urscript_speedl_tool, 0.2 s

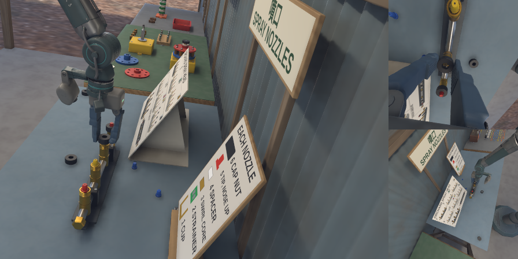R -185 522 823, -1 100 0, -99 -1 11, 33. Base. Camera 1460, 8 48 87, 99 -16 0

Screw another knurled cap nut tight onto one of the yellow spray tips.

speedl(in_tool([0.013, -0.004, 0.026, -0.02, 0.00, -0.89]), a=5)
rq_move(197)
set_base([0.000, 0.000, 0.00])
